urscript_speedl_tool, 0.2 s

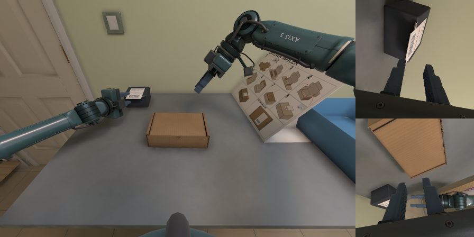R 74 208 446, -56 83 1, -19 -11 -98, 26. L -229 309 551, 26 27 93, 1 -96 28, 30. Base. Head 0 38. Camera 416, 0 61 79, 100 0 0

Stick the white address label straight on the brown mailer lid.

speedl(in_tool([-0.004, 0.048, -0.062, -0.02, 0.00, -0.82]), a=5) # right
rq_move(195) # right
speedl(in_tool([0.021, -0.056, 0.018, -0.04, 0.01, 0.00]), a=5) # left
rq_move(186) # left
set_base([0.000, 0.000, 0.00])
set_head([0.00, 0.00])
